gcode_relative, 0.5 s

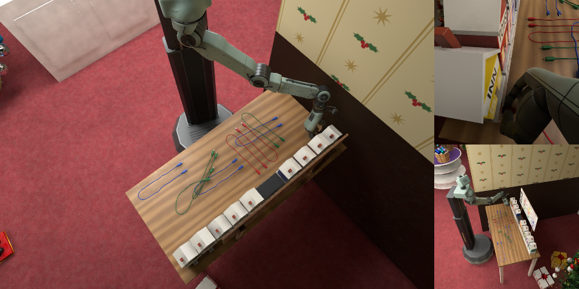R 534 565 30, 42 45 -79, 18 -89 -41, 0, tips 18 41 128, 25 67 132, 8 55 76, -14 52 67. Base. Camera 989 -143 1485, -37 8 -92, 31 95 -4

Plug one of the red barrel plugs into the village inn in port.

G91 G1 X0.0 Y0.0 Z0.0 A0.0 B0.0 C0.0 S0.0
